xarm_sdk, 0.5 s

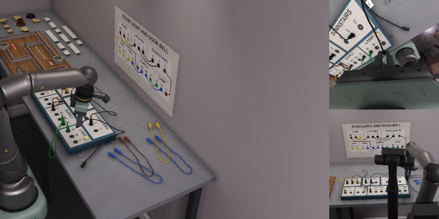R 330 21 148, -15 9 -98, -53 -85 0, 11. Base. Camera -151 -1177 1168, 49 64 -59, 83 -55 9
arm.set_servo_cartesian([329.5, 20.5, 147.6, -180.0, 9.9, -32.0])
arm.set_gripper_position(86)
base.move(0.0, 0.0, 0.0)

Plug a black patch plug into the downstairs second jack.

arm.set_servo_cartesian([376.1, 99.8, 140.2, -180.2, -11.2, -7.9])
arm.set_gripper_position(2)
base.move(0.0, -0.1, 0.0)
